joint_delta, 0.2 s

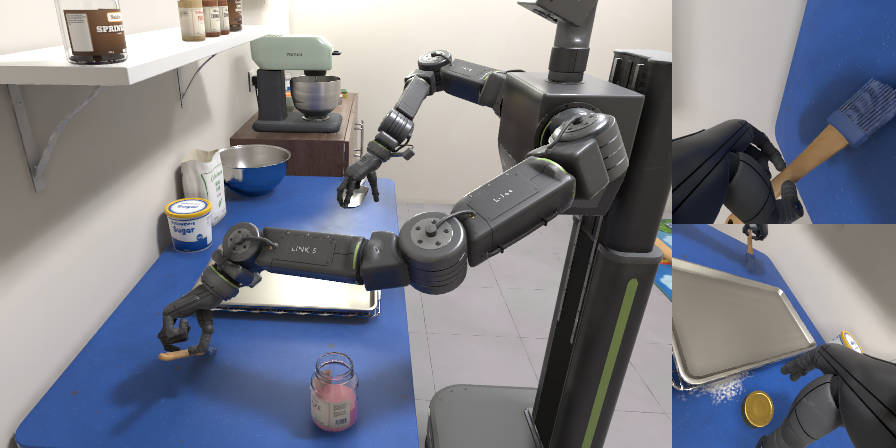R joints 106 61 -123 133 -133 46 -119, 439 -161 131, 3 0 -100, 87 49 2, 80, tips 13 -7 104, 20 84 106, 5 86 105, -8 34 55, -18 33 49. L joints 62 33 -62 54 20 -60 18, 702 387 77, 0 58 -82, -100 1 0, 5, tips 15 -26 90, 15 -52 92, 5 -37 56, -8 -35 50, -18 -34 45. Torso joints 656. Camera 414 1000 599, 7 -91 -42, -100 -7 0

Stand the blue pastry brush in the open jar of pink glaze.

R500500500500500500500499t500501500i500502500m500500500r500500500l500500500 L503501502504502493497495t500496498i500503499m500500499r499499499l500500500
